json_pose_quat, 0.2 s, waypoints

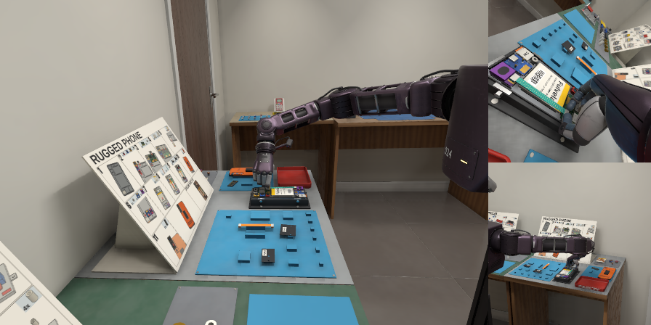R 525 -236 28, 1 0 -100, -1 100 0, 1, tips 14 28 91, 15 46 93, 5 38 55, -8 36 49, -18 34 45. Base. Camera 432 606 411, 18 -93 -32, -98 -18 -4
{"arm": {"position": [0.525, -0.236, 0.028], "rotation": [0.005, -0.003, 1.000, 0.001], "gripper": 0.001, "thumb": [0.014, 0.028, 0.091], "index": [0.015, 0.046, 0.093], "middle": [0.005, 0.038, 0.055], "ring": [-0.008, 0.036, 0.049], "little": [-0.018, 0.034, 0.045]}, "base": [0.000, 0.000, 0.000]}

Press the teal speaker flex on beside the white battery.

{"arm": {"position": [0.525, -0.236, 0.029], "rotation": [0.004, -0.005, 1.000, 0.001], "gripper": 0.007, "thumb": [0.014, 0.024, 0.091], "index": [0.015, 0.050, 0.093]}, "base": [0.001, 0.000, -0.001]}
